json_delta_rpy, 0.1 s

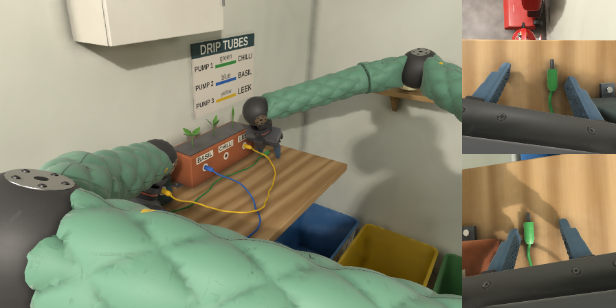R 856 -325 18, 8 -50 -86, -99 -17 0, 56. L 834 283 17, 10 49 -87, 98 -19 1, 78. Base. Camera 236 611 541, 58 -69 -43, -76 -65 0

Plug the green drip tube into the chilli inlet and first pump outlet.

{"right": {"position": {"x": -0.4, "y": -0.1, "z": -0.3}, "grip": 0.15}, "left": {"grip": 0.35}}
